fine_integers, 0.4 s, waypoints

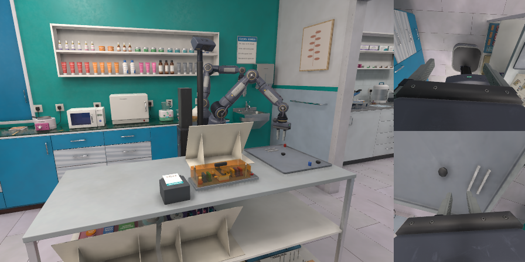R 448 -441 111, -1 0 -100, -45 89 0, 32. L 419 152 385, 0 0 -100, 0 -100 0, 110. Base. Camera -527 -1747 537, 25 94 -23, 97 -26 -1
44826,-44058,11077,7327,-30479,21,3166,41939,15153,38459,-31401,-3,23,11000,0,0,0

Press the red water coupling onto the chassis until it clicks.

55766,-34782,8904,8608,-30129,50,3166,41950,15197,38448,-31412,-2,14,11000,15,3,0
